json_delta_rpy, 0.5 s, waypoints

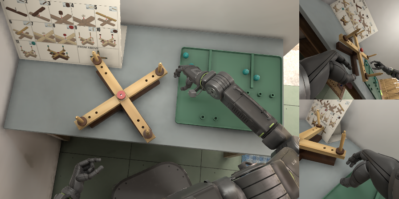R 447 -272 90, 2 39 -92, 100 -7 -1, 40, tips 12 13 105, 20 66 106, 5 66 105, -8 34 56, -17 33 50. L 287 110 107, 1 -100 1, -91 0 41, 8, tips 12 -25 105, 13 -54 106, 6 -37 62, -8 -33 55, -18 -33 50. Base. Camera 186 -37 1130, 23 -10 -97, -40 -92 0

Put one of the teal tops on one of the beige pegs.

{"right": {"position": {"x": 56.7, "y": -83.9, "z": -26.4}, "rotation": {"roll": -2.8, "pitch": -0.3, "yaw": -19.7}, "grip": 0.51, "thumb": {"thumb_x": 0.1, "thumb_y": -0.4, "thumb_z": 0.1}, "index": {"index_x": 0.0, "index_y": -0.1, "index_z": 0.0}, "middle": {"middle_x": 0.0, "middle_y": 0.5, "middle_z": 0.2}, "ring": {"ring_x": -0.1, "ring_y": 0.8, "ring_z": -0.4}, "little": {"little_x": 0.3, "little_y": 0.0, "little_z": 0.0}}, "left": {"position": {"x": 0.0, "y": 0.1, "z": 0.0}, "thumb": {"thumb_x": -0.1, "thumb_y": 0.0, "thumb_z": 0.0}, "index": {"index_x": -0.5, "index_y": -0.2, "index_z": 0.0}, "middle": {"middle_x": 0.0, "middle_y": 0.0, "middle_z": -0.5}, "ring": {"ring_x": -0.1, "ring_y": 0.0, "ring_z": 0.1}, "little": {"little_x": 0.3, "little_y": 0.0, "little_z": 0.0}}}
